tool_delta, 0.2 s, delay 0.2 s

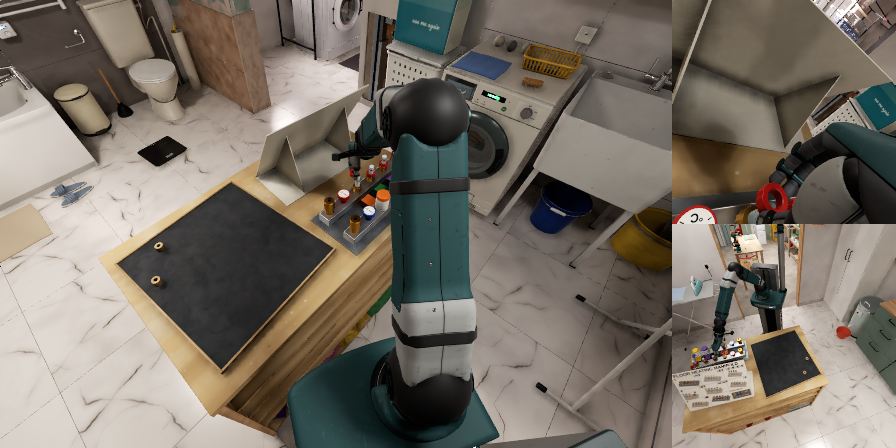R 59 641 713, 0 100 0, -8 0 100, 23, tips 15 27 124, 24 66 125, 7 64 125. Base. Head -18 52. Camera 778, 0 79 62, 100 0 0

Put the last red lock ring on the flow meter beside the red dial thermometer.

R487504502499500502485t501514496i499492498m499493497 B500500500
